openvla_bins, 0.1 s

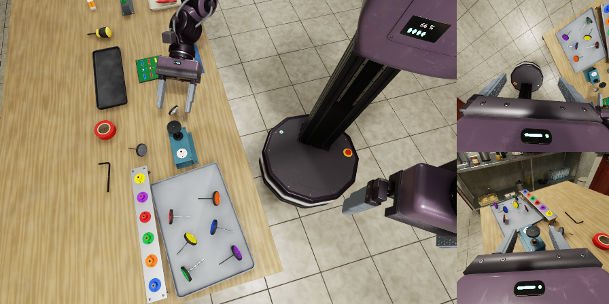R -145 -123 652, -16 99 3, -98 -16 8, 67. L 218 91 315, 1 38 92, -94 -31 14, 110. Camera 703, -1 -38 -92

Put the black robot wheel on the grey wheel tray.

128 128 128 128 129 127 148 128 128 128 128 128 128 255
